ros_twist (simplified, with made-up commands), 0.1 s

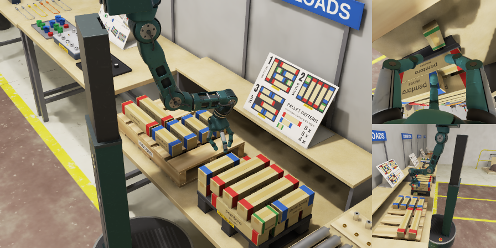R 408 -32 201, 11 -31 -94, 77 -58 28, 53, tips 0 -35 152, 30 17 152, -30 17 152. Base. Camera -315 -1627 1520, 27 78 -56, 95 -33 -1

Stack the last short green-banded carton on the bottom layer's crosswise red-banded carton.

twist: {linear: {x: 0.000, y: -0.022, z: -0.007}, angular: {x: 0.04, y: 0.00, z: -0.14}}
gripper: {position: 0.053}
thumb: {thumb_x: 0.000, thumb_y: 0.000, thumb_z: 0.000}
index: {index_x: 0.000, index_y: 0.000, index_z: 0.000}
middle: {middle_x: 0.000, middle_y: 0.000, middle_z: 0.000}
cmd_vel: {linear: {x: 0.000, y: 0.000}, angular: {z: 0.00}}
